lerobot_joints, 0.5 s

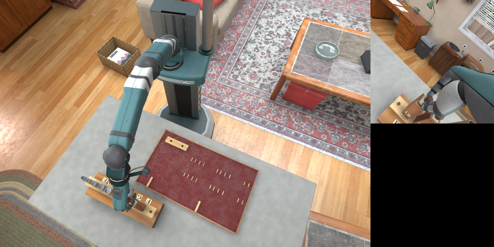R joints -4 53 41 53 11, 810 68 293, -7 11 -99, 99 -9 -8, 4, tips 16 33 125, 16 60 126, 7 45 65. Torso joints 700. Base. Camera 861 331 1154, -42 -15 -89, -24 97 -5
{"j1.pos": -3.5, "j2.pos": 53.4, "j3.pos": 40.9, "j4.pos": 52.7, "j5.pos": 10.6, "grip.pos": 5, "thumb_x.pos": 15.6, "thumb_y.pos": 32.6, "thumb_z.pos": 124.8, "index_x.pos": 15.8, "index_y.pos": 59.5, "index_z.pos": 125.5, "middle_x.pos": 6.8, "middle_y.pos": 44.5, "middle_z.pos": 65.4, "t1.pos": 700.2, "forward.pos": 0.0, "left.pos": 0.0, "turn_left.pos": 0.0}

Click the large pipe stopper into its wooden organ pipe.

{"j1.pos": -3.6, "j2.pos": 52.8, "j3.pos": 41.8, "j4.pos": 52.4, "j5.pos": 10.6, "grip.pos": 0, "thumb_x.pos": 15.9, "thumb_y.pos": 39.7, "thumb_z.pos": 122.9, "index_x.pos": 16.7, "index_y.pos": 53.3, "index_z.pos": 123.8, "middle_x.pos": 6.8, "middle_y.pos": 44.5, "middle_z.pos": 65.3, "t1.pos": 700.2, "forward.pos": -0.1, "left.pos": 0.0, "turn_left.pos": 0.0}
